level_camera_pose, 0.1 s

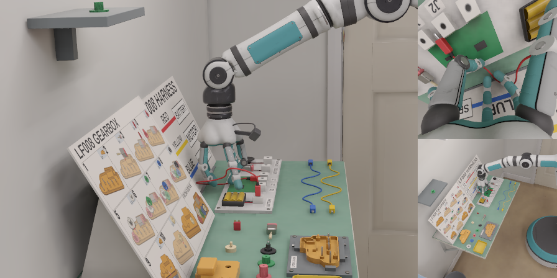R 12 494 1580, 0 100 -3, -100 0 0, 28, tips 0 -22 147, 112 -37 130, 13 17 147, -13 18 147, -113 -37 129. Camera 521, -1 24 97, 100 4 0
R503623645500600497400500500028t500500500i500500500m500500500r500500500l500500500

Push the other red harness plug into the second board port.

R503624645499600497400499500028t500499500i500500499m501501500l500501500
